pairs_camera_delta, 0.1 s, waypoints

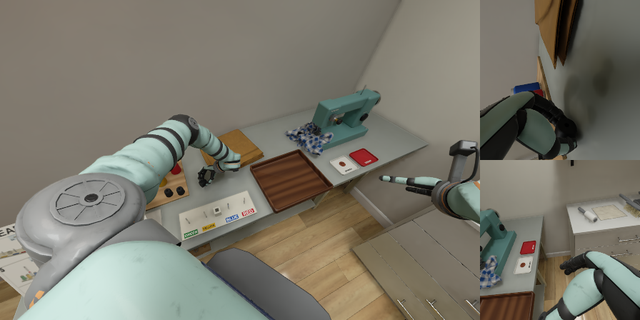R 391 55 394, -25 -8 97, 94 22 26, 81, tips 13 -10 103, 18 89 104, 3 90 105. L -177 108 793, -42 87 24, 75 49 -44, 23, tips 13 -21 104, 18 -55 105, 4 -57 105. Base. Head 32 47. Camera 683, -2 -65 -76

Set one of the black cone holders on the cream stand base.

R: position x=+0 y=+0 z=+1 rotation rx=+0.1 ry=+0.1 rz=+0.0 | L: position x=+9 y=-20 z=-23 rotation rx=+9.2 ry=-5.5 rz=-4.4 grip=-15 thumb thumb_x=+2 thumb_y=-19 thumb_z=-6 index index_x=+0 index_y=+11 index_z=-4 middle middle_x=+0 middle_y=+6 middle_z=-2 | base forward=+1 left=+0 turn_left=+0.0 | head pan=-0.7 tilt=+0.1
